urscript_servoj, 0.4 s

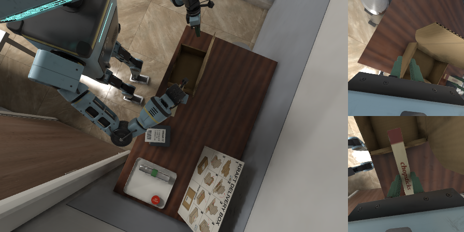R joints 68 32 -57 101 63 -99 -31, 473 -149 122, 3 11 -99, 100 -5 3, 27. L joints 43 34 -21 116 47 -98 52, 485 228 159, 36 -25 -90, 19 -93 33, 22. Torso joints 486. Base. Camera 504 -337 1127, -2 9 -100, 96 28 0
servoj([1.1934, 0.5577, -1.0029, 1.7600, 1.1013, -1.7214, -0.5388]) # right
rq_move(193) # right
servoj([0.7497, 0.5849, -0.3677, 2.0322, 0.8219, -1.7153, 0.9117]) # left
rq_move(205) # left
set_torso([0.486])
set_base([0.000, 0.000, 0.0000])

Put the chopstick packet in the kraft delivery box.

servoj([1.2519, 0.2710, -1.0801, 1.5978, 1.0154, -1.7369, -0.4177]) # right
rq_move(203) # right
servoj([0.7488, 0.5851, -0.3670, 2.0328, 0.8224, -1.7144, 0.9114]) # left
